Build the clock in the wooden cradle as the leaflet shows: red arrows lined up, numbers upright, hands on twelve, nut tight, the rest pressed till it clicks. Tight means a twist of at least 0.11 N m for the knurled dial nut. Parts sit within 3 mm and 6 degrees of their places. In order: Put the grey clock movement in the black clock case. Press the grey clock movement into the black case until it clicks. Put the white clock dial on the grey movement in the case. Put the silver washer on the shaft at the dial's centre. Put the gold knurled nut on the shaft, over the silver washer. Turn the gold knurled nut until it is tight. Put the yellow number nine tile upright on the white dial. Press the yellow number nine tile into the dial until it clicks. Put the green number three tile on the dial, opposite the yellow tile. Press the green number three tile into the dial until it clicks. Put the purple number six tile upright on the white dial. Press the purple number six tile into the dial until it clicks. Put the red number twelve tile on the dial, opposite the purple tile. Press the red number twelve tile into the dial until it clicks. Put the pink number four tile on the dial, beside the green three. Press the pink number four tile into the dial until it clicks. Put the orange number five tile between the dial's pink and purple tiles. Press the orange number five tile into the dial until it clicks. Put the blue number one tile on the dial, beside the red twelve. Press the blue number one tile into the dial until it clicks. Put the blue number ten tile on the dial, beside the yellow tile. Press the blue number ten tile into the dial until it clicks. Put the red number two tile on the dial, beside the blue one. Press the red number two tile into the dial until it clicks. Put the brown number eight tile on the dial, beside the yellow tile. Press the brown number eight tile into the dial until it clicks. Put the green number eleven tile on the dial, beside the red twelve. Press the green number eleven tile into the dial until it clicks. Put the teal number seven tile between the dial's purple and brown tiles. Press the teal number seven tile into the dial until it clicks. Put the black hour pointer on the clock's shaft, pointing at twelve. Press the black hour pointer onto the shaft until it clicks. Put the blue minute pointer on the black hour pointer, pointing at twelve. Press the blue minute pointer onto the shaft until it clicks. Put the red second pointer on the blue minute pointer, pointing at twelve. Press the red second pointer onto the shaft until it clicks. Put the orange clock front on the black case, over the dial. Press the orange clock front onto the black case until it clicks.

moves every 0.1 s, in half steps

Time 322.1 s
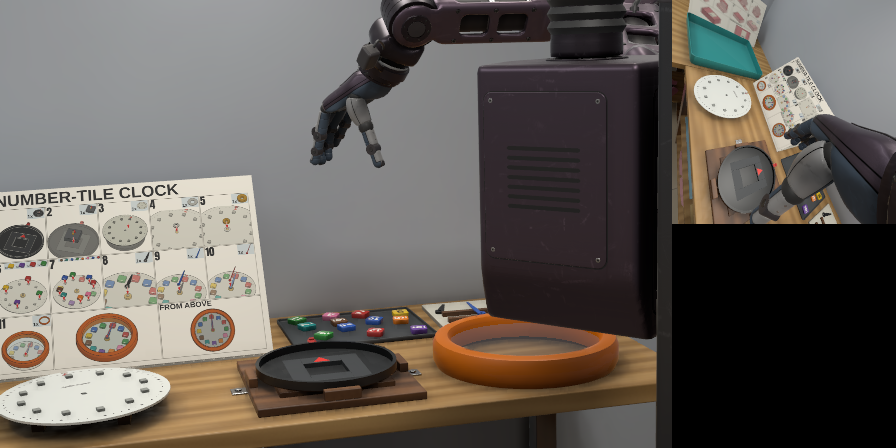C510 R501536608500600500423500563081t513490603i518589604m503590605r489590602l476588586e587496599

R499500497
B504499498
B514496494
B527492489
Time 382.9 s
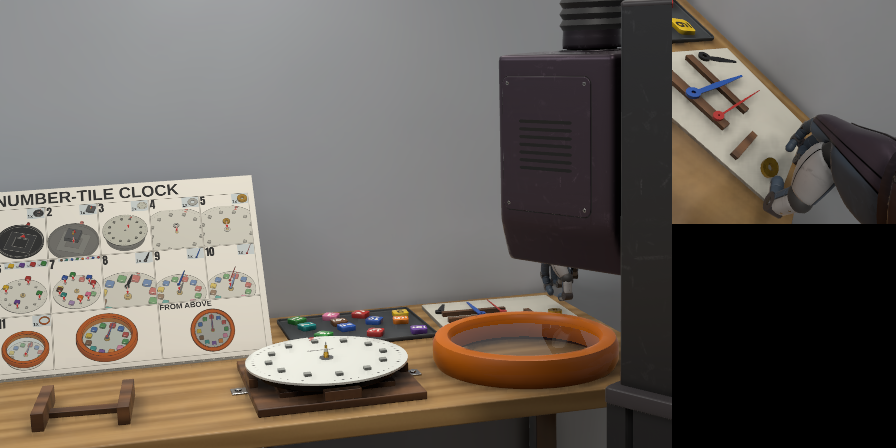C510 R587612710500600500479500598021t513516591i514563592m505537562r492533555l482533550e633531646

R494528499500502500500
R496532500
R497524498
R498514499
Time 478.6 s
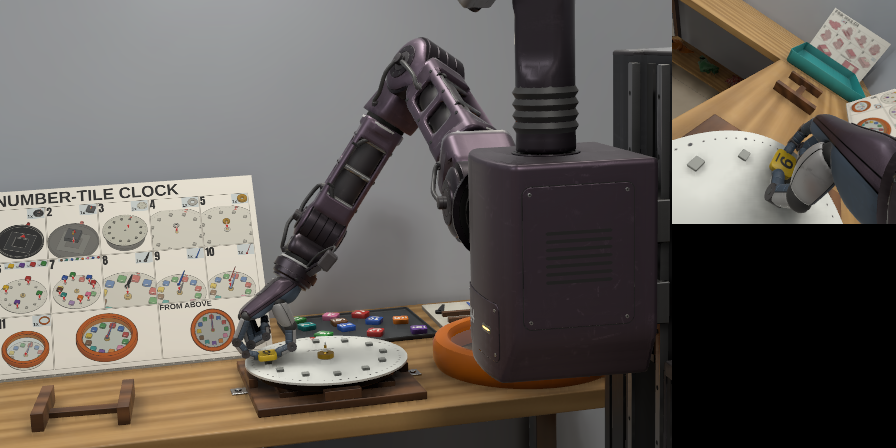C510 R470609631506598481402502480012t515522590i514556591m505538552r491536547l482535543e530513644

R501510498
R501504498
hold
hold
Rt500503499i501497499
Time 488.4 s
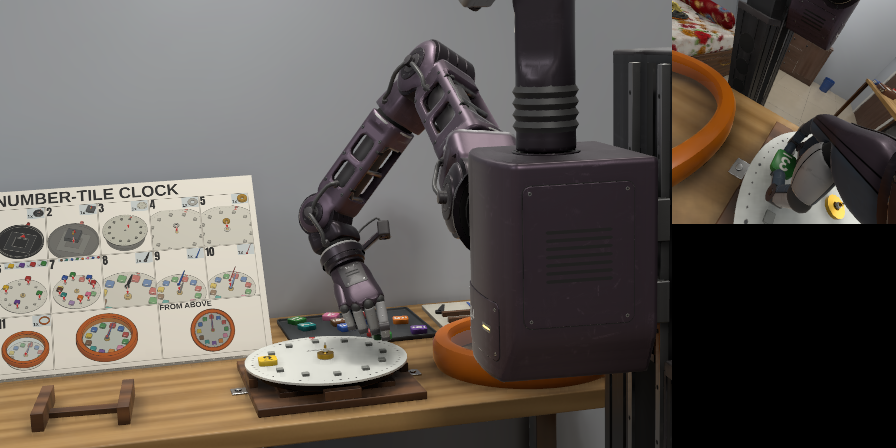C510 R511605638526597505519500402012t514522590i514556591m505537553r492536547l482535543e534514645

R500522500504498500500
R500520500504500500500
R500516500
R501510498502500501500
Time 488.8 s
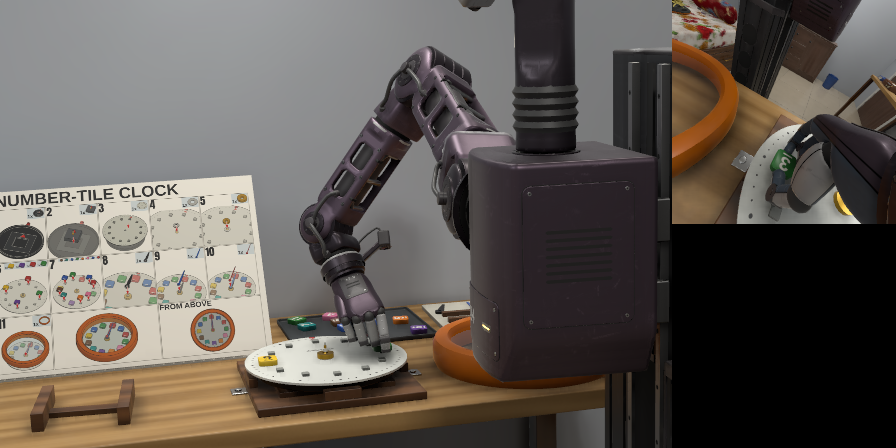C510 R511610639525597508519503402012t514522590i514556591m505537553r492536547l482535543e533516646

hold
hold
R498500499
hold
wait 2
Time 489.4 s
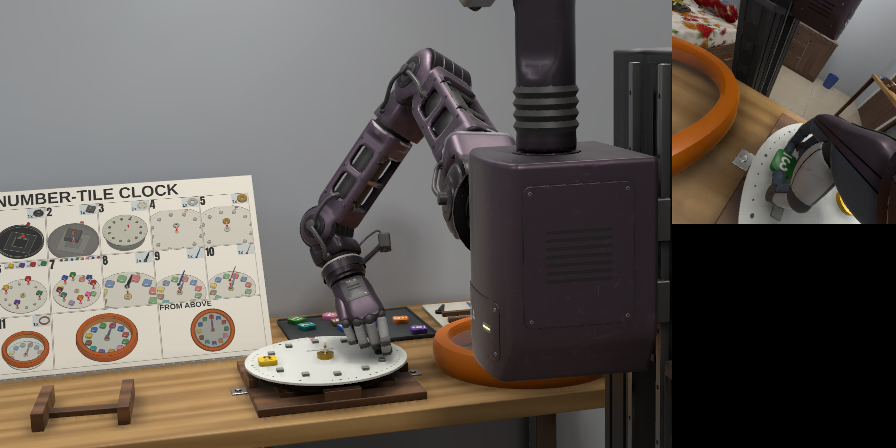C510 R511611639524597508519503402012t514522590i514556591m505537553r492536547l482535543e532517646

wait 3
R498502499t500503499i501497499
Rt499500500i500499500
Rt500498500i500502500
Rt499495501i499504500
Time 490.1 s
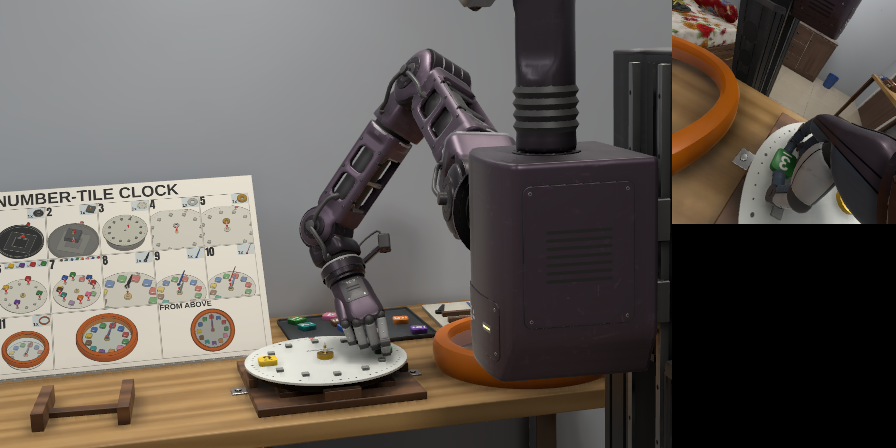C510 R511611639524597508519503402012t514522590i515556591m505537553r492536547l482535543e532517646

hold
Rt500498500
Ri500502500
Rt500499499
R501492498
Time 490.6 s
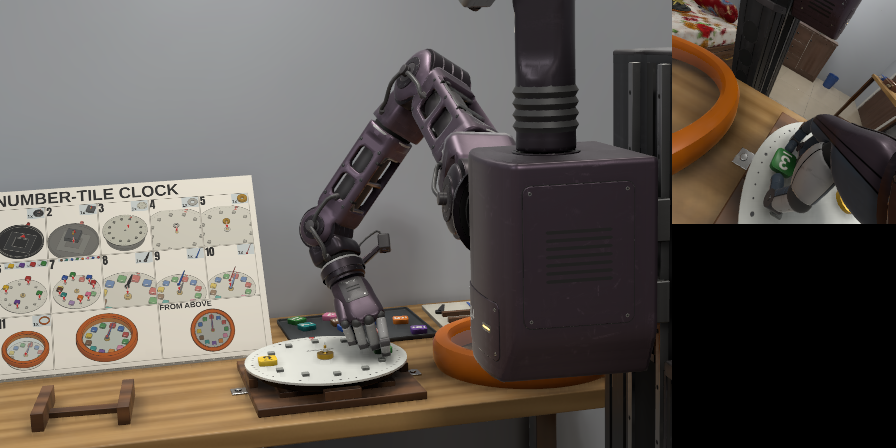C510 R511611639524597508519503402018t514518591i514560591m505537553r492536547l482535543e532517646

R501478498
R501474491m500499503r500500501l500499502
R504484479m500499506r500499503l500498503
R505496473m500499506r500497504l501498505
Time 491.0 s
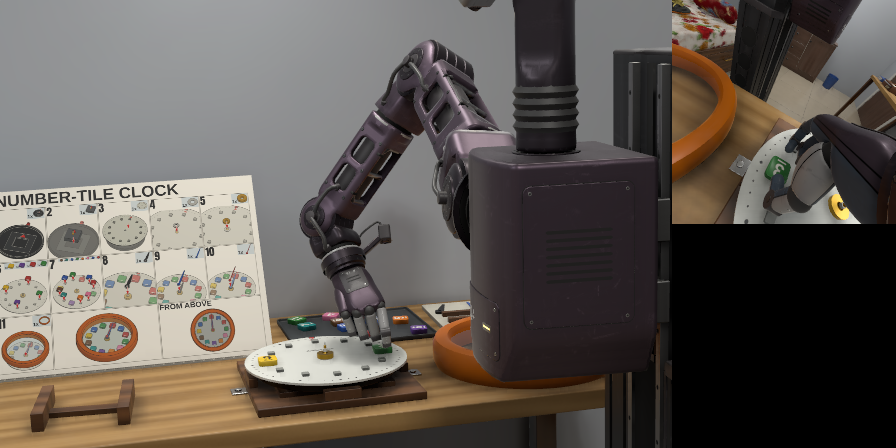C510 R512607637524597508519503402018t514518590i514561591m505536556r492535548l482534545e533514645

R506504475t500500501m500500505r500499505l500500503
R504510482m500500504l500500503
R502514489r500500502
R499516497r500500502l501499502
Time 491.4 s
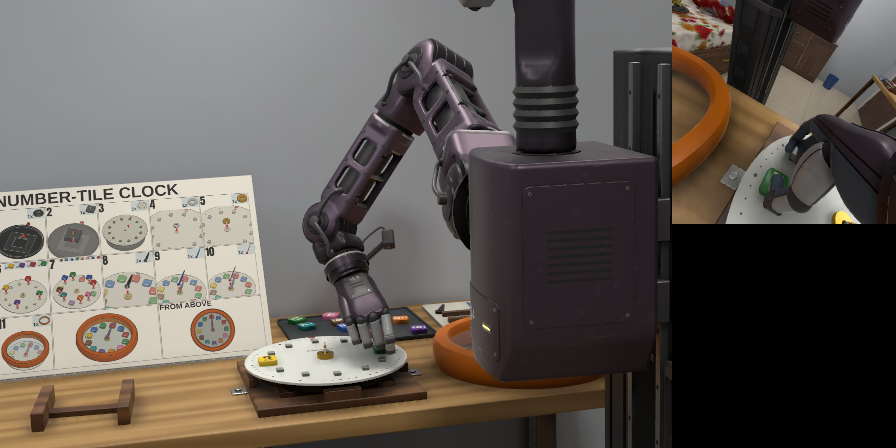C510 R513609634524597508519503402018t514518590i514561591m505536561r492534553l482533549e533514645

R498518499
R499520497t499500501r500500502
Rt498500502
R501516498t497500502
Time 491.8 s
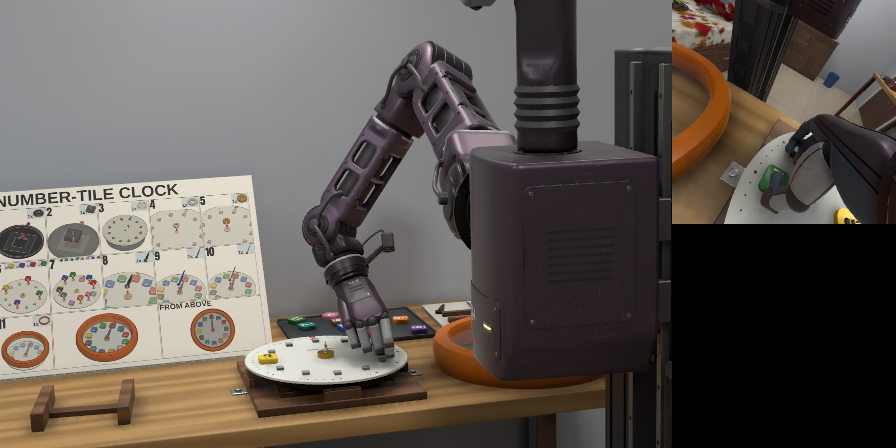C510 R512610634524597509519505402017t516519588i514561591m505536562r492534555l482533550e532515645

Rt496500503
Rt495499503
R502512497
R502498497t494499504
R502480501496498500500
R504464517497486501500t495499503
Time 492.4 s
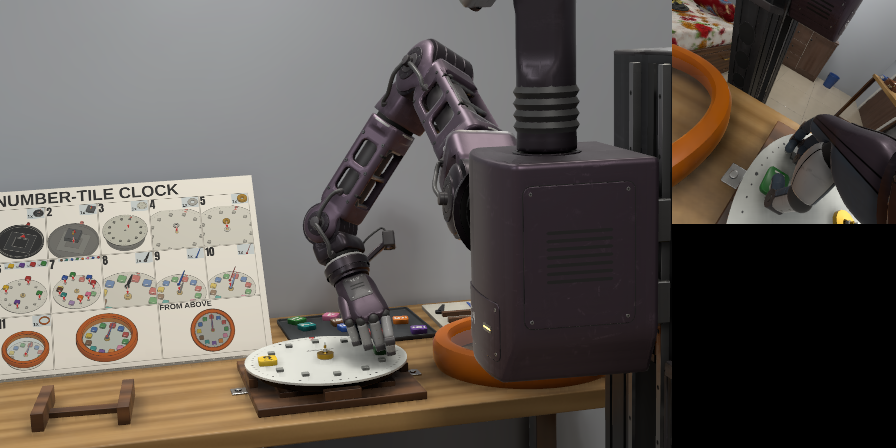C510 R513608634524597509520504402018t512518591i514561591m505536562r492534555l482533550e533513645

R508452536498470499500t500499501
R519456564498452499500t503500499e494478487
R527468588498438499500m500500501e475480484
R531484605499430497500e457484482
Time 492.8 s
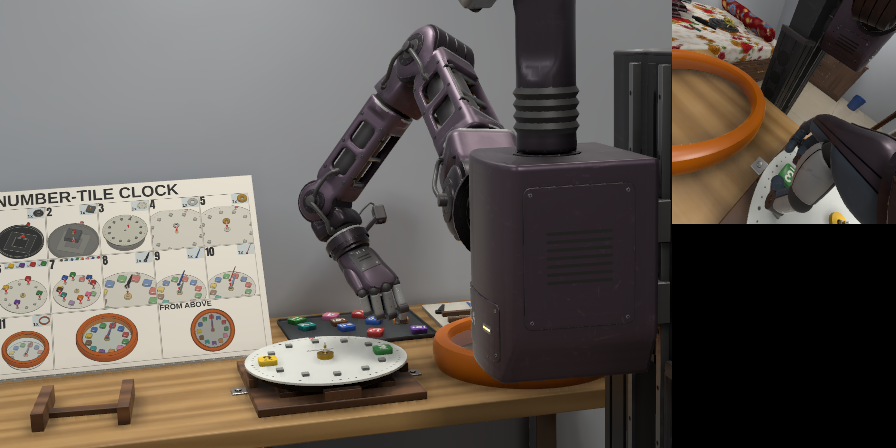C510 R515601644521597513543503410018t512518592i514561591m505536562r492534555l482533550e532508642

R531494609499428497500t501500499e447490483
R532498615499428497500e446494485
R533502613501426498500e460502492
R532514607501426498500e483514504
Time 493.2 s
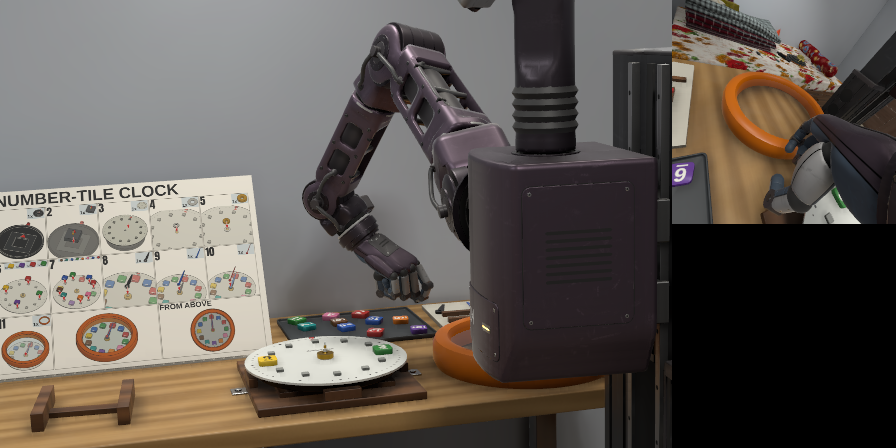C510 R522600670512597522585501447018t514518591i514561591m505536563r492534555l482533550e523507639

R531528597501426498500
R526546583501432498500
R518556561503442499500
R513550539503458499500
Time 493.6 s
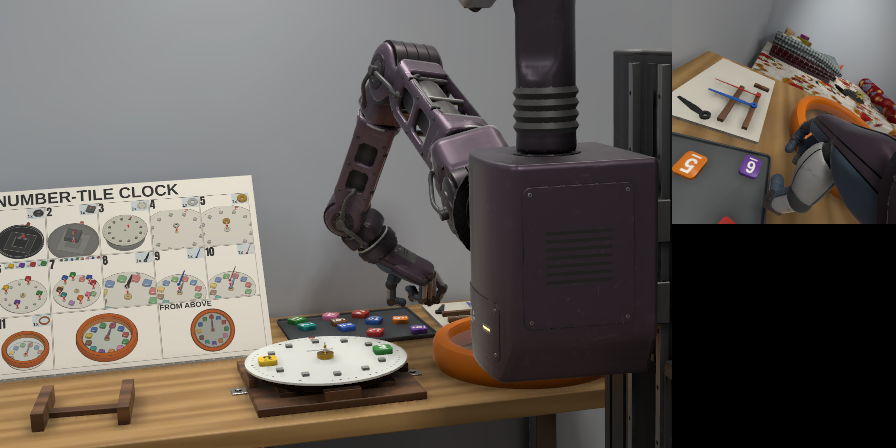C510 R527608688502597525600500492018t514518591i514561591m505536563r492534555l482533550e523513642

R508532521503474499500
R502516508502486501500
R500506500
hold
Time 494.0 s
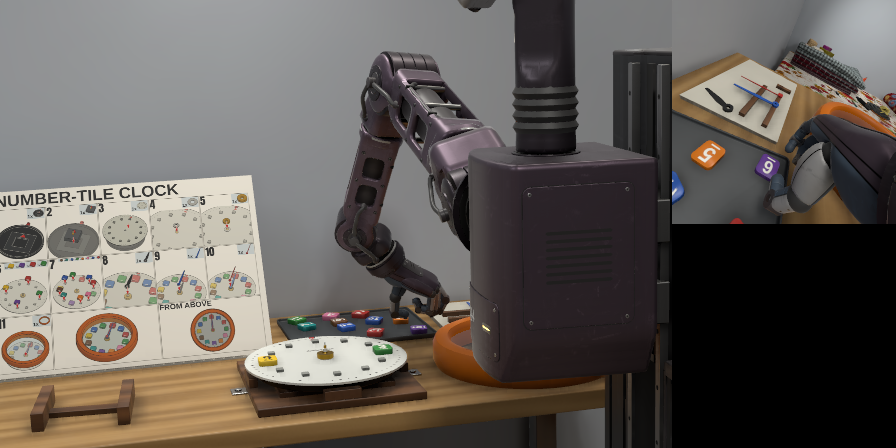C510 R528612691499597525600500504018t514518591i514561591m505536563r492534555l482533550e522516644

hold
hold
R500510504
R501520510
R500526514
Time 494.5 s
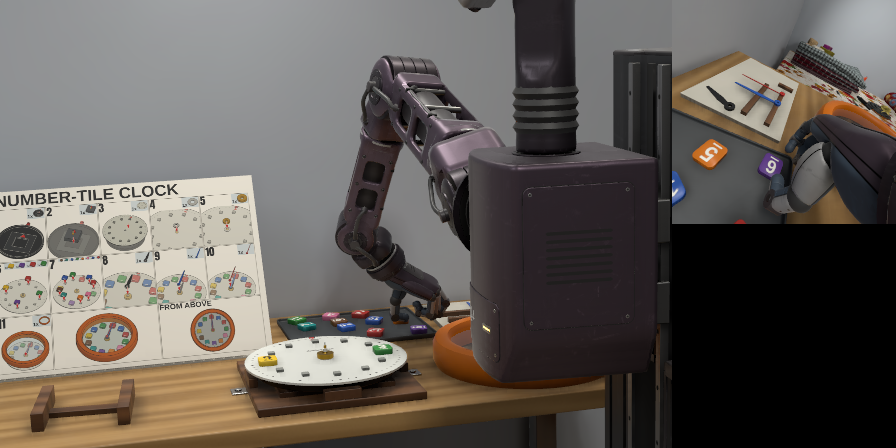C510 R528614692499597526600500504018t514518591i514561591m505536563r492534555l482533550e522518645

R499522513
R499516506501498498500
R497508501
R494504499
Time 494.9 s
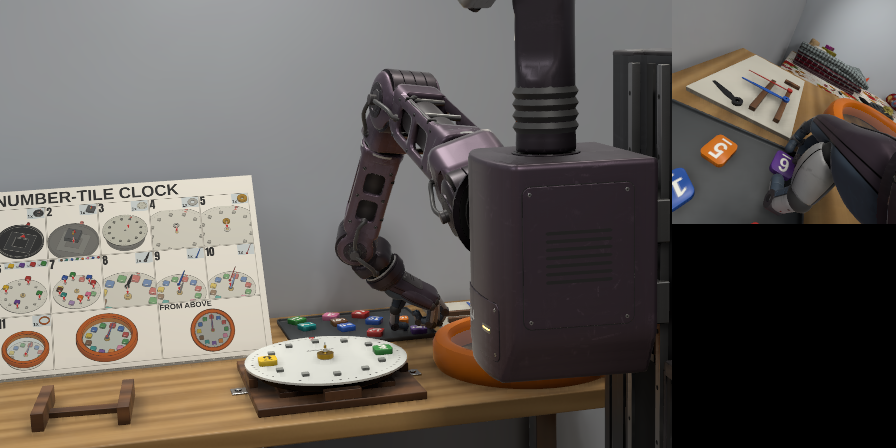C510 R528618694499597526600499505018t514518591i514561591m505536563r492534555l482533550e522522646

R492504497
R495506497
R495506497
hold
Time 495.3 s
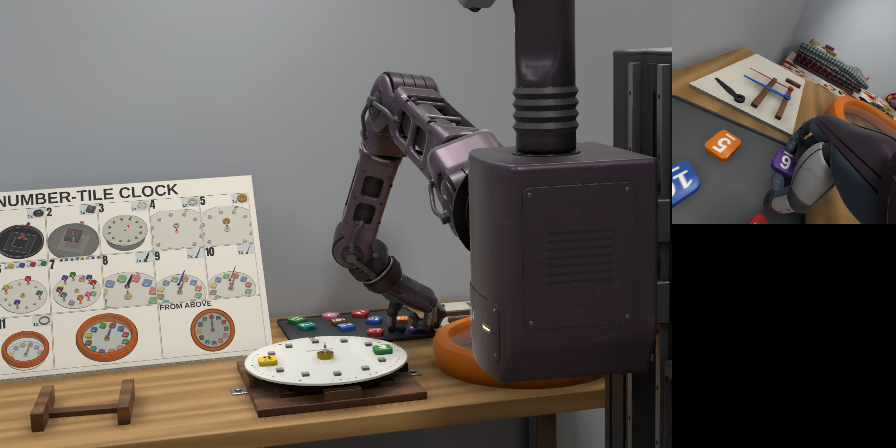C510 R526619694499597526600499505018t514518590i514560591m505536563r492534555l482533550e522523646

hold
Ri499500501
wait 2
Rt500504500i500496501
hold
Rt500504500i500495500
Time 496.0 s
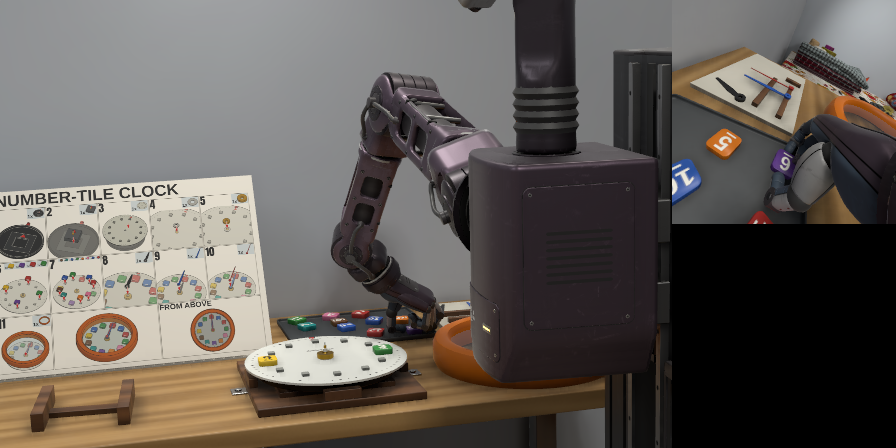C510 R526619694499597526600499505014t514520590i514558592m505536563r492534555l482533550e522523647

Rt500503500i501495500
Rt499498500i500499500
Rt500503499i501495498m500500498r500500499l500500499
Rt501509497i502491496m500500497r500500498l500500498
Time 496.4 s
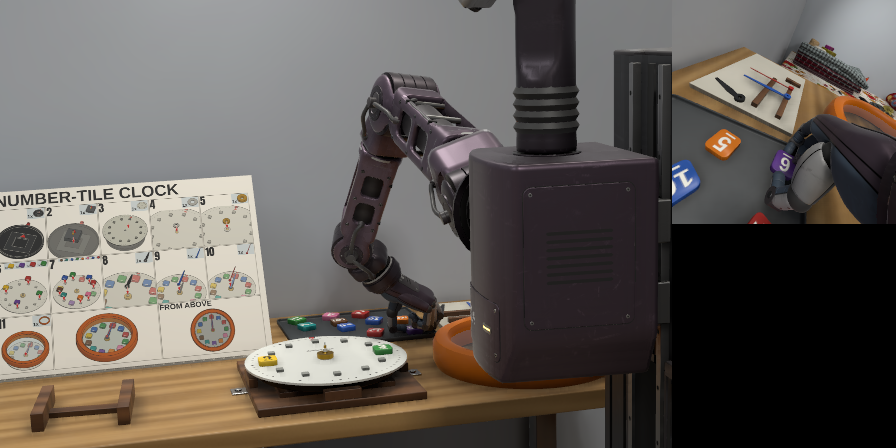C510 R526619694500597526600499505013t514521590i514556591m505536562r492534555l482533550e522523647

Rt501513496i502488494r500500497
R497494498m500500497l501500498
R498480496499502502500t501513495i502487494m500500497r500500498l501500498
R494456487500512500500t501511496i502488496r500500498
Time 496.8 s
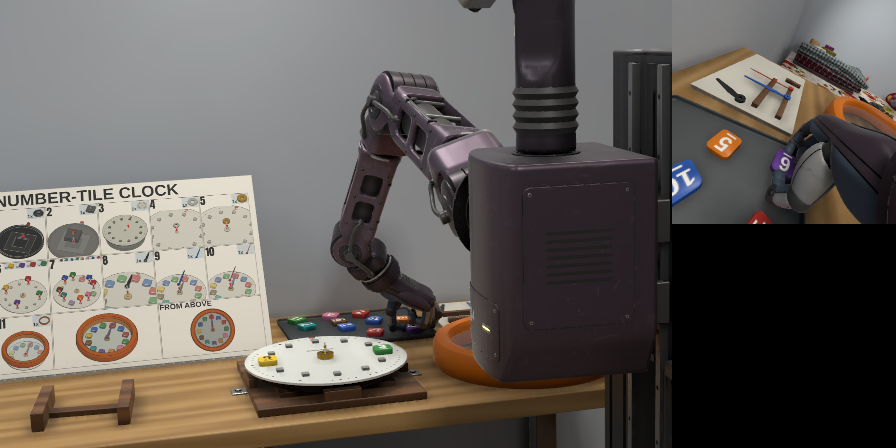C510 R526618694499597526600500505011t514522590i514556591m505536558r492534552l483533547e522522646

R488432471502526501500t500506498i501492498m500500497r500500498l500500498
R479422451502540501500t500505498i501493498r500500498l500500498
R473426431500548500500t500507497i501492497m500500497r500500498
R466444415498552499500t501509496i502491496r500500498l500501498
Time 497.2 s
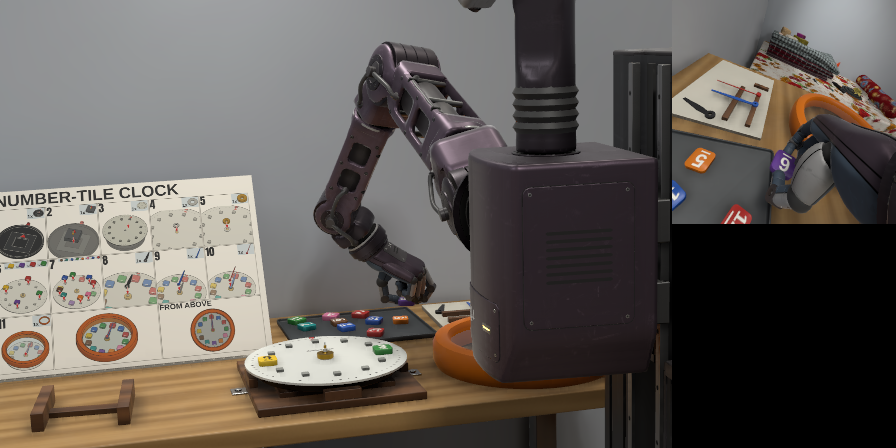C510 R522604685505596526598500480011t514522591i514555592m505536555r492533550l483533545e522511641

R460466402498554499500t501510496i502490495m500501498r499501498e468472473
R456486394498552499500t501511495i502488494e460480473
R455498391500550500500t501512495m500501499l500501499
R456500390499550502500t501513494i502487493r500501499
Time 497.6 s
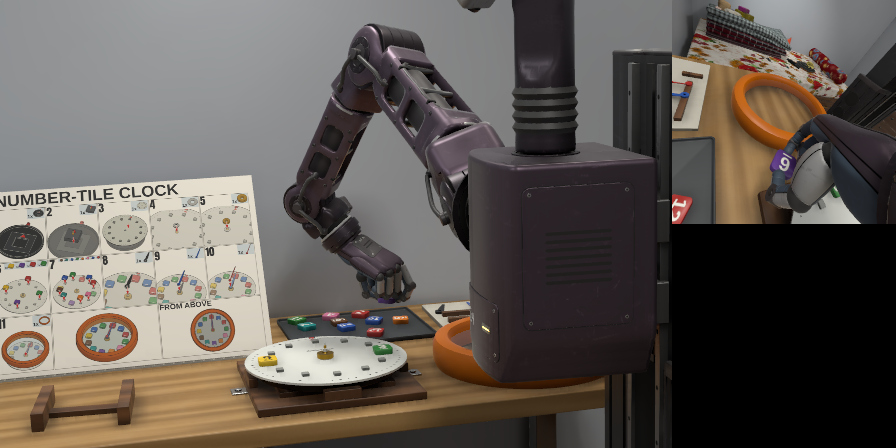C510 R514599664514596523584500446011t515522591i514555592m505537553r491534548l482534543e516506636

R458500391499550502500
R457500392497550501500r500501499l500501500
R455500391498550499500
R456502390498550499500
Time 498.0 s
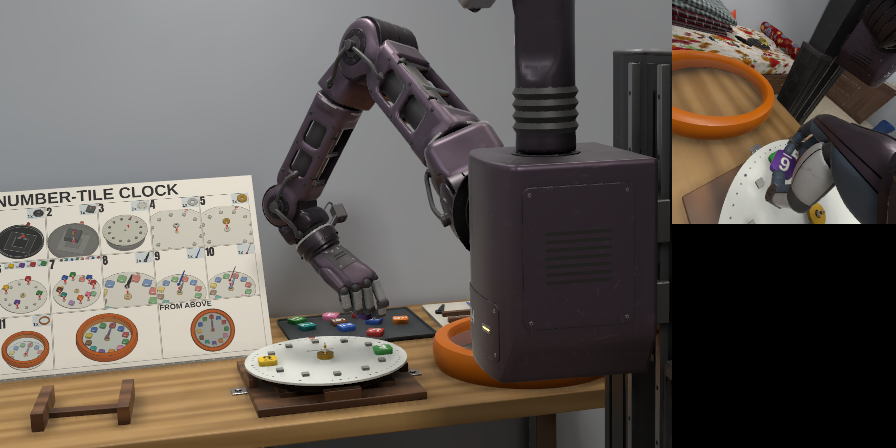C510 R507599645520596517564500423011t515522590i514555592m505538553r492535547l482535543e513504633

R458506391499550502500
R459514396499548502500
R463524408499546502500
R472528428499538502500
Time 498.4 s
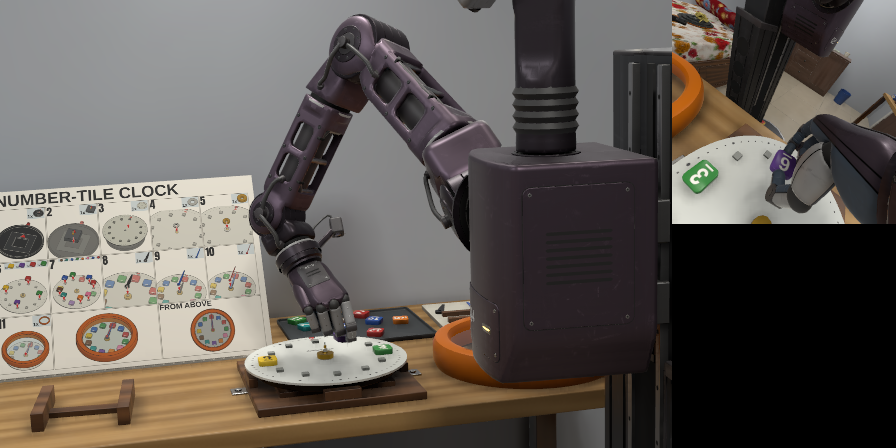C510 R497602621525596509532500405011t515522590i514555592m505538553r492535547l482535543e510504632

R480526452499526502500
R489518472499514502500
Rt501511495i502489494r500501500
R500502496500502500500t500507497i501492496
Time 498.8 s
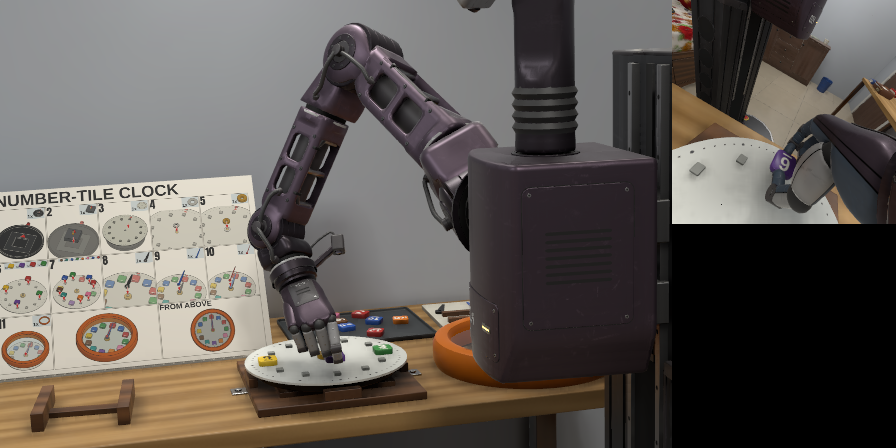C510 R495605614525597505520500402011t515522590i514555592m505538553r492535547l482535543e508507633

Rt500505498i501494498
hold
hold
R501506498502502504500i501494497
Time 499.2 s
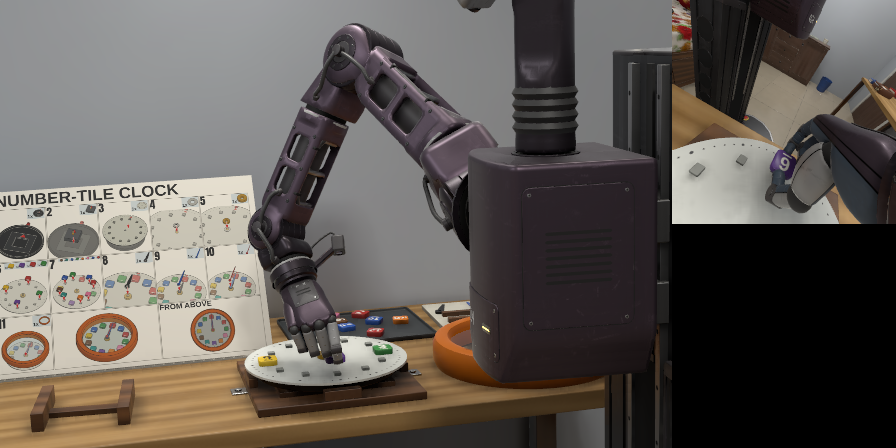C510 R495606614526597505519500402012t515522591i514556592m505538553r492536547l482535543e508507633

R504512498504502505500
R504518498506502506500
R504520498506500506500
R502516497
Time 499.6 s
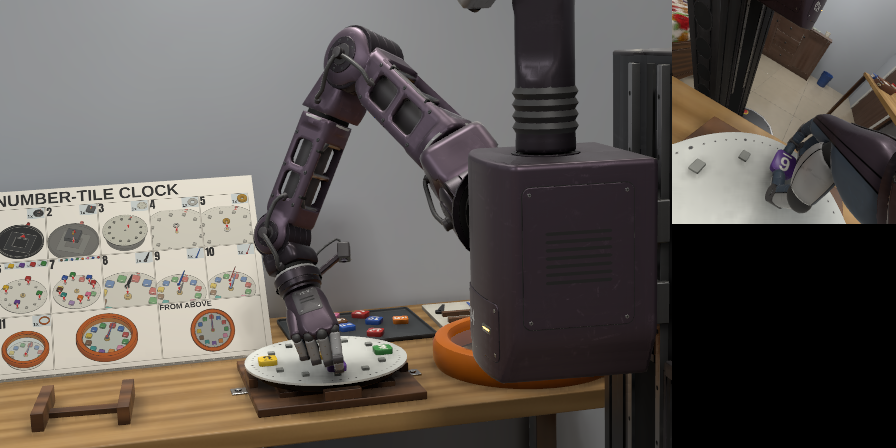C510 R495609614522597508518504402012t515522591i514556592m505538553r492536547l482535543e508508633

R501510498
hold
hold
R499500497
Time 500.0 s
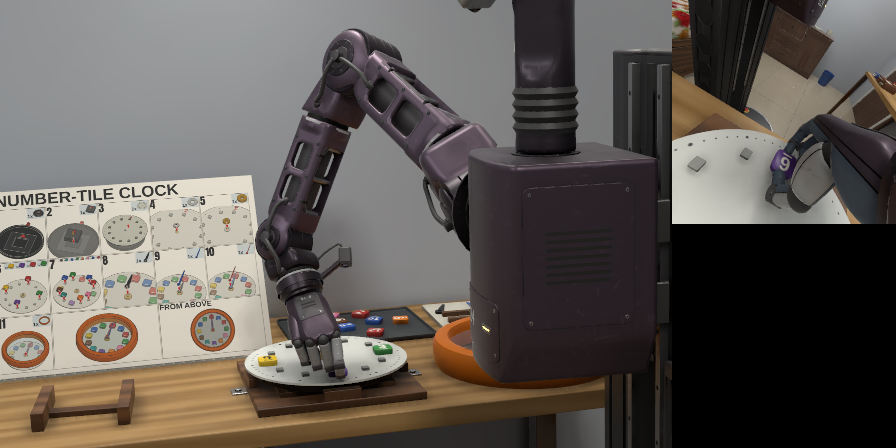C510 R495610614521597508518504402012t514522590i514556592m505538553r492536547l482535543e508509634

hold
hold
Rt500503499i500497499
Rt499500500i500499500
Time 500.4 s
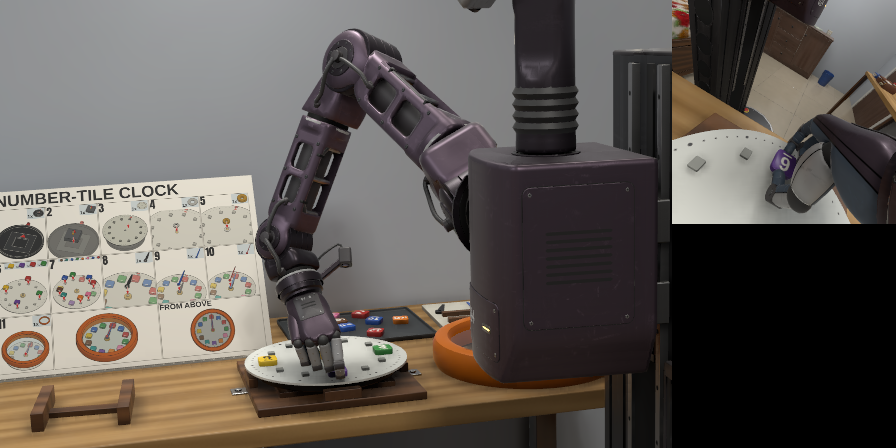C510 R495610614521597508518504402012t515522590i514556591m505538553r492536547l482535543e508509634

Rt500498500i500502500
Rt499495501i499504500
Rt500496500
R501500498i500503500
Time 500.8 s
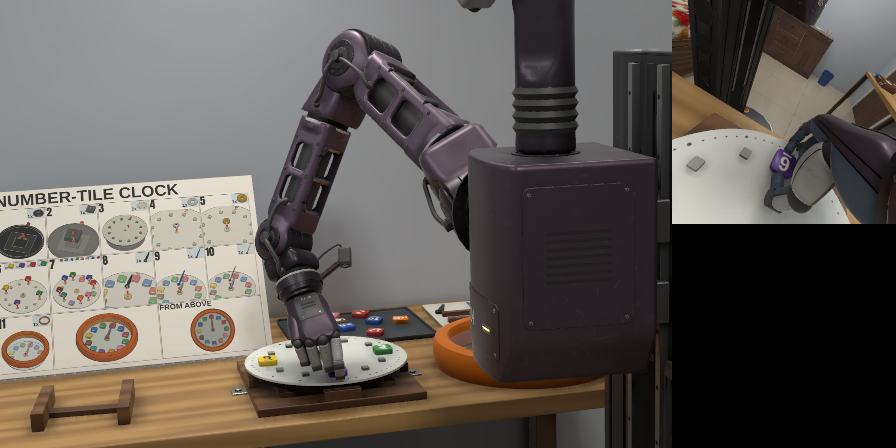C510 R495611614521597508518504402017t514518591i514559592m505538553r492536547l482535543e508509634

Rm500499504r500500503l500500502
Ri500501500
R501492498r500500501
R501480498r500499501
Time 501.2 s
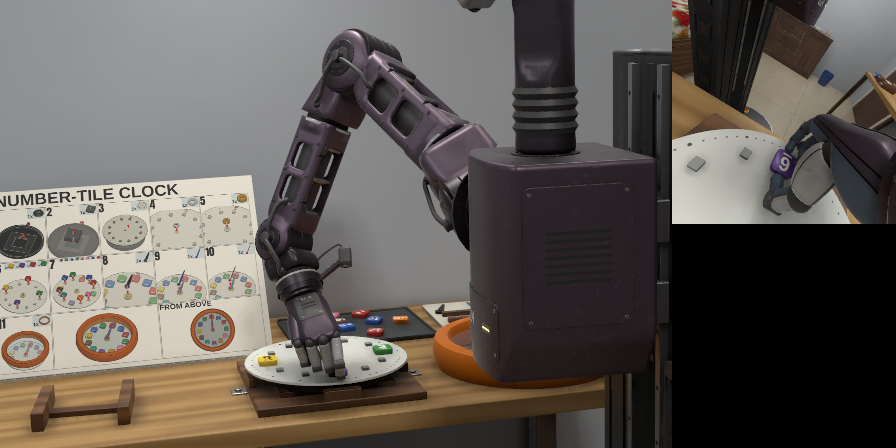C510 R495611614521597508518504402018t514518591i514560592m505537556r492536550l482535545e508508633

R503476492m500500502r500500502l500500501
R504484482m500500504r500498503l501498503
R504496474m500500504r500498503l500499503
R504504474m500500503r500498503
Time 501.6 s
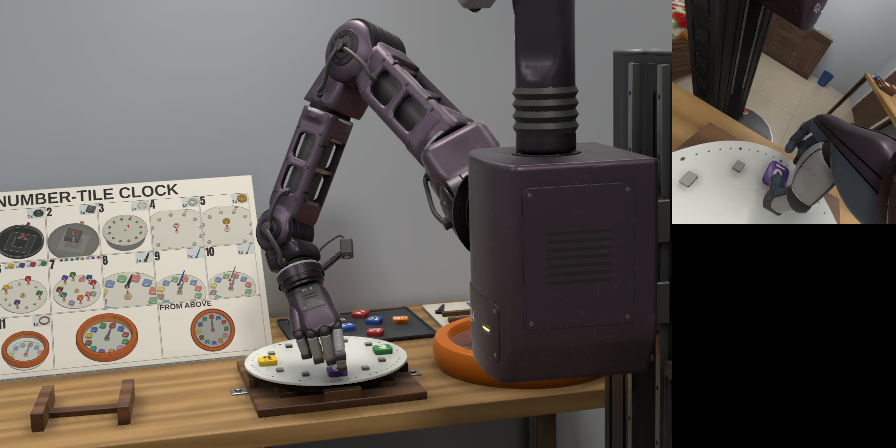C510 R496607611521597508518505402018t514518591i514561592m505536560r492534552l482534547e509505632

R503510483m500500502r500500502l500500501
R501512491r500500502l501499502
R500516496
R501518498t499500500r500500501
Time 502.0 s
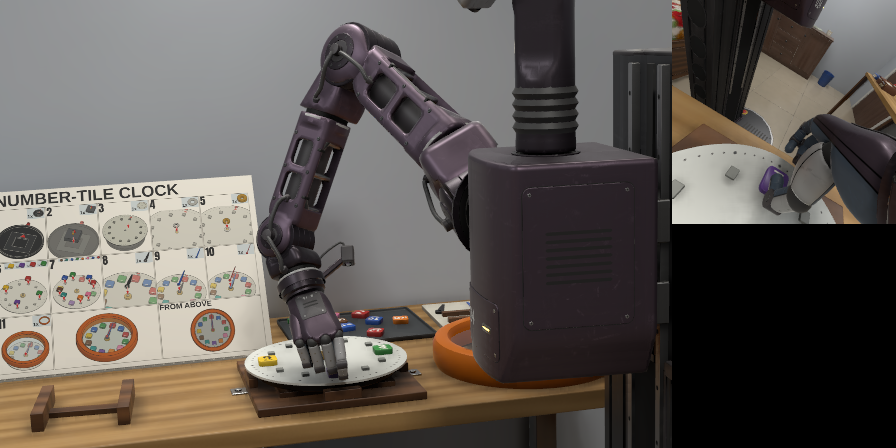C510 R496609609521597509518505402018t515518590i514561592m505536562r492533555l482533549e507507632

R501518498
R501516498
hold
Rt497500503
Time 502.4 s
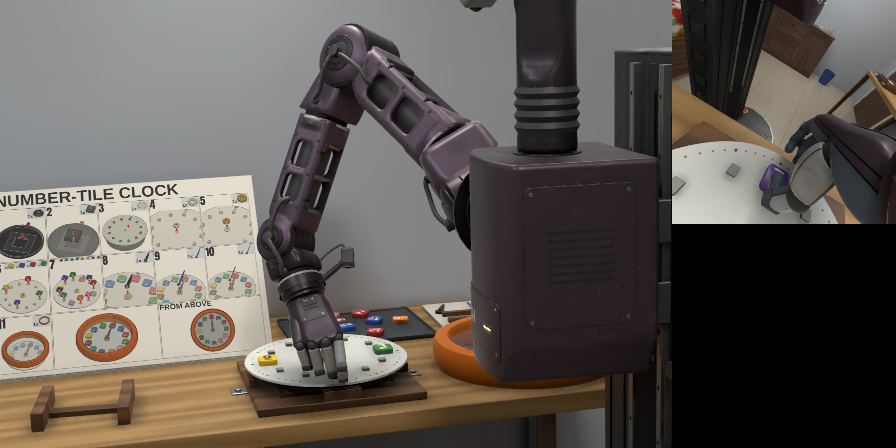C510 R496610609521597510518506402018t516518588i514561592m505536562r492534555l482533550e507507632

Rt496500503
R501512498t496500504
R501500498
R502484501t495500504
R504466517496494500500
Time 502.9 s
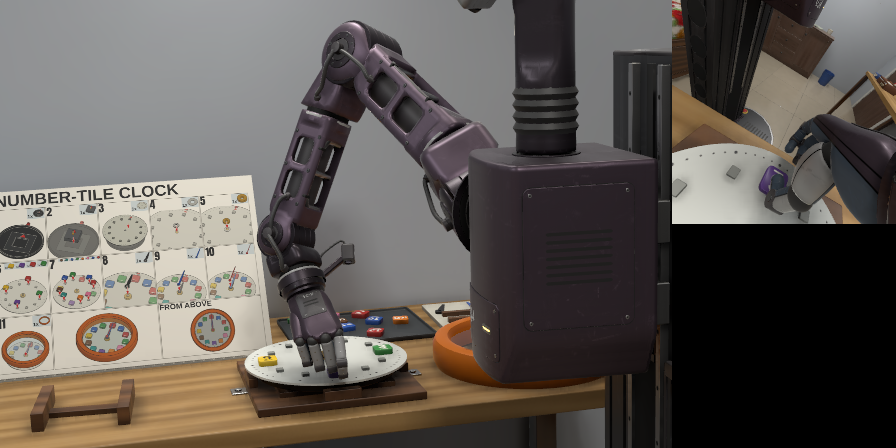C510 R496608610521597509519505402018t512518592i514561592m505536562r492534555l482533550e508506632

R508452536498484499500t498499501
R512454564498472499500t502500499
R516466588499462497500t503500498
R518484603499458497500
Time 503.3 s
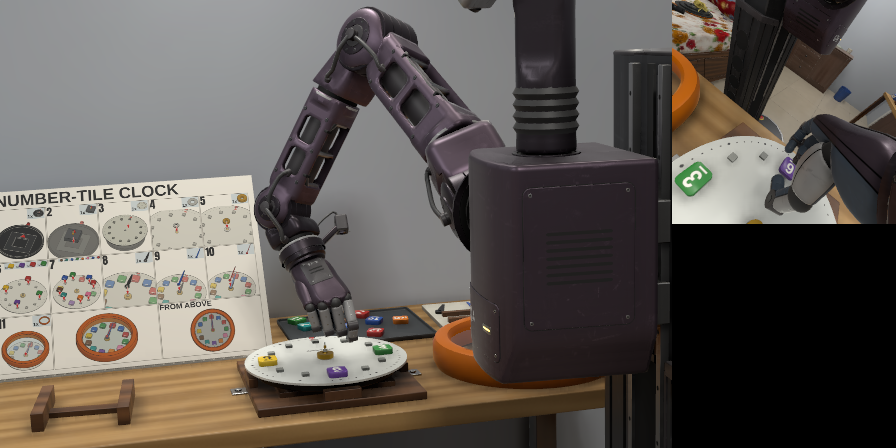C510 R498599625519597512539503408018t513518591i514561592m505536562r492534555l482533550e513502631

R519494609499458497500
R519498609499458497500
R519500609502458497500
R522500608502458497500e486522508
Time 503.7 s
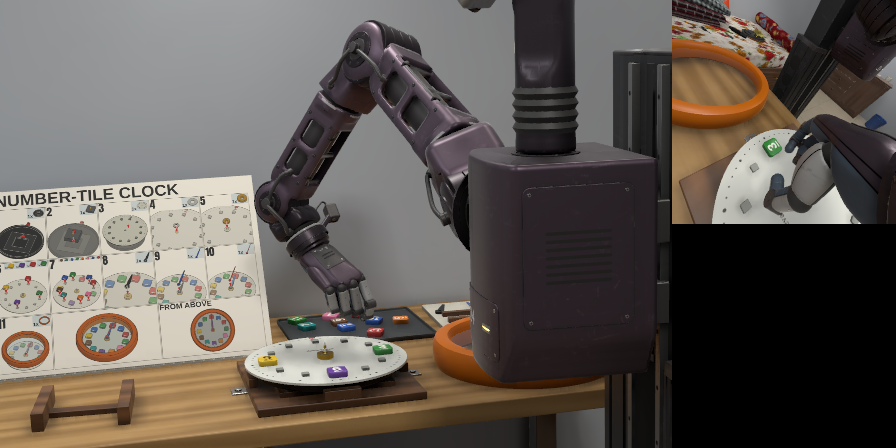C510 R502599648517597516564502423018t514518591i514561592m505536562r492534555l482533550e514506635

R522500608502458497500e469518497
R519500609501458498500e464520497
R518502610501456498500e467528500
R520516607502456497500e480542513
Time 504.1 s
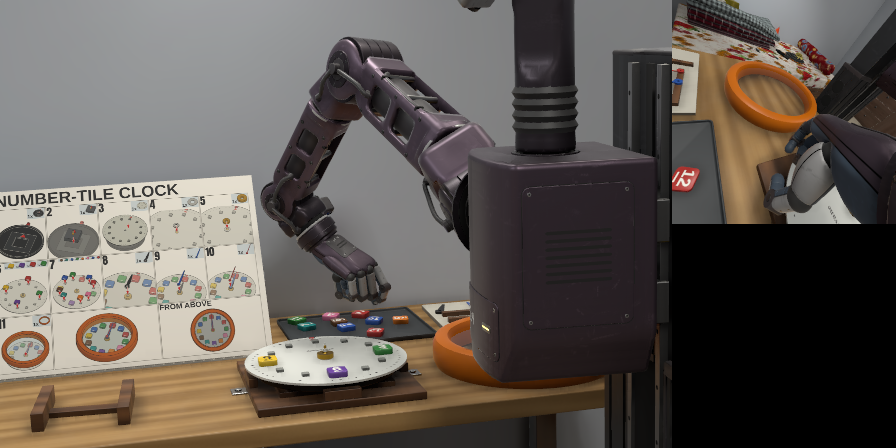C510 R506600670513597520583501445018t514518591i514561592m505536562r492534555l482533550e509510635

R519530602504454498500e492550524
R516546588503456499500e499556528
R513556570503462499500
R508550543503472499500
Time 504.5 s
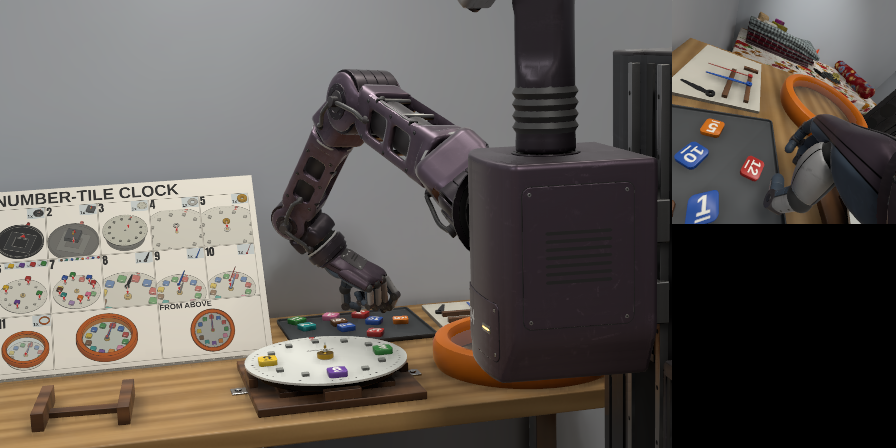C510 R509609687508597524595500470018t514518591i514561592m505536562r492534555l482533550e508521640

R506534525503482499500
R504516509
hold
R501500498500498500500
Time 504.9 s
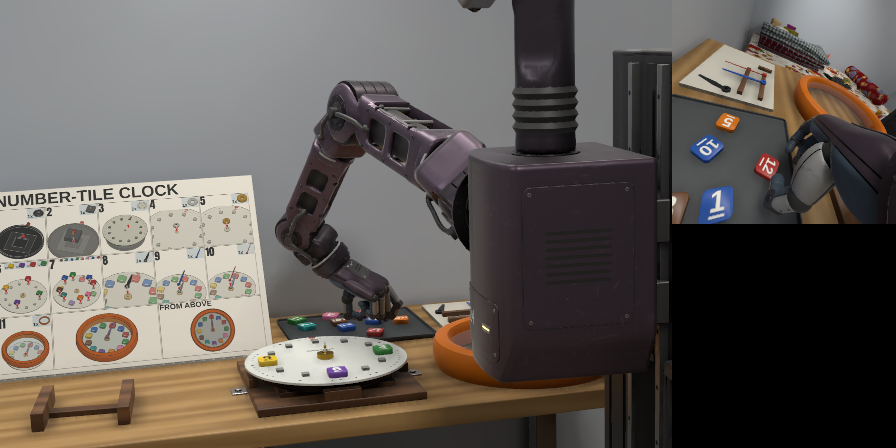C510 R509612689507597525597500475018t514518591i514561592m505536562r492534555l482533550e508525641

hold
hold
R503506507
R505514515
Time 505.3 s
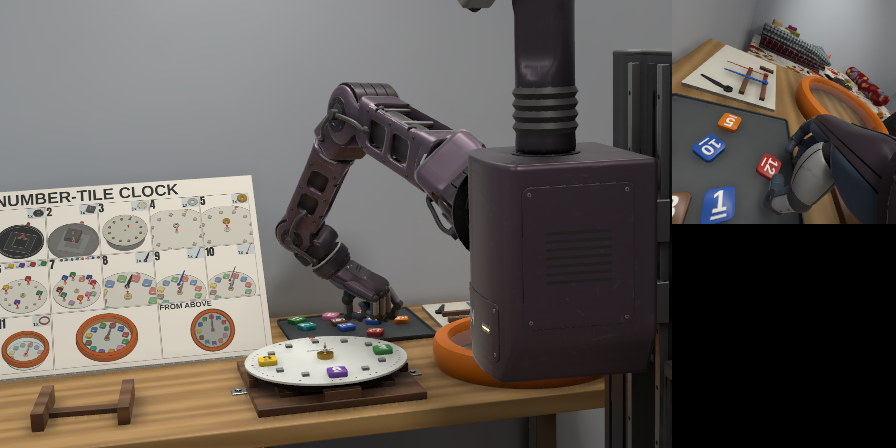C510 R509613690507597525597500476018t514518591i514561592m505536562r492534555l482533550e508525642

R508524514
R505530508
R502526504502500501500
R500516500
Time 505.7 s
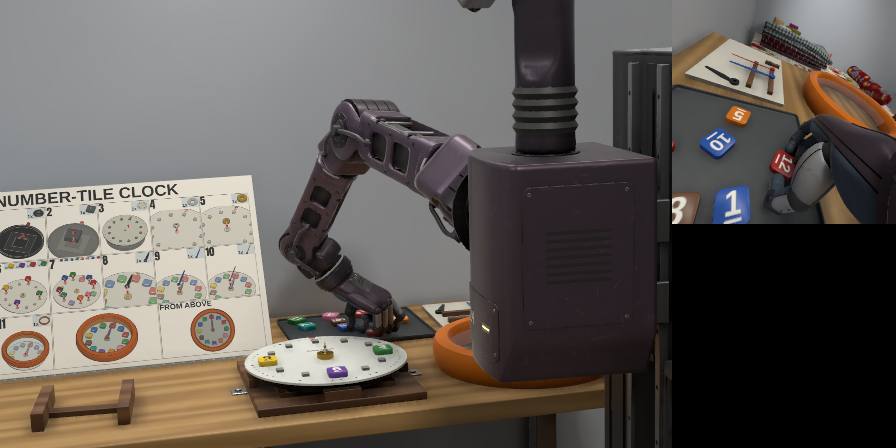C510 R510619692506597525597500476018t514518591i514561592m505536562r492534555l482533550e509531644

R501508498
hold
hold
Rt500505500i500495500
hold
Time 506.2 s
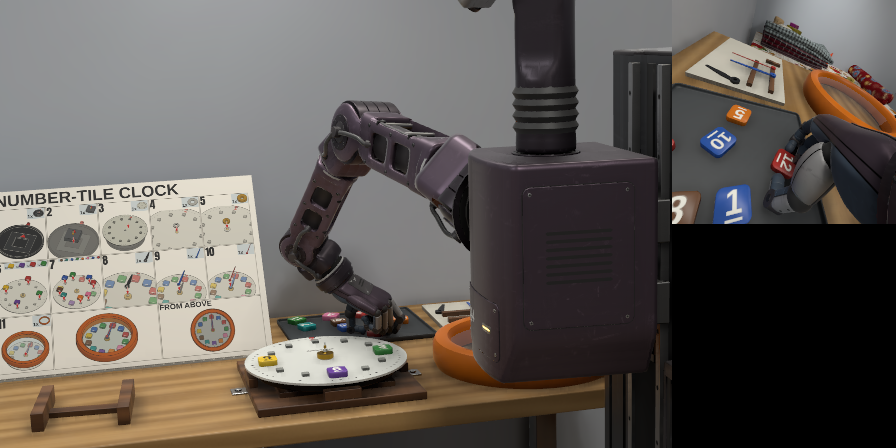C510 R510619692506597525597500476017t514519590i514560591m505536562r492534555l482533550e509532644

hold
Rt500501501
Rt500502500i501496499
Rt500508497i501491496m500500497r500500498l500500498
R502500497t500512495i502488494
R500488496500496500500t501512496i502489495r500500497
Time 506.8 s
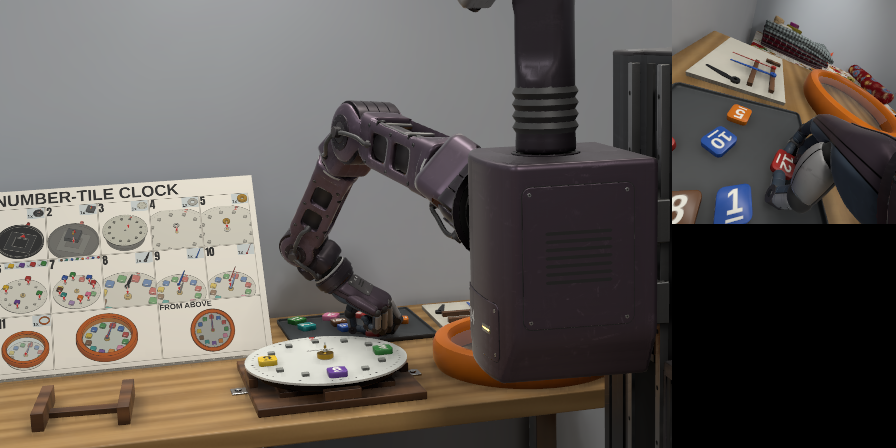C510 R510619692506597525597500476011t515522590i515555591m505536560r492533554l482533548e509532644

R500476493500486500500t501513495i502487494m500500497l501500498
R496466491500468500500t501509497i502491497r500500498
R494462487500450500500t500505498i501494498m500500497r500500498l501500498
R493462484500438500500m500500497r500500498l500500498
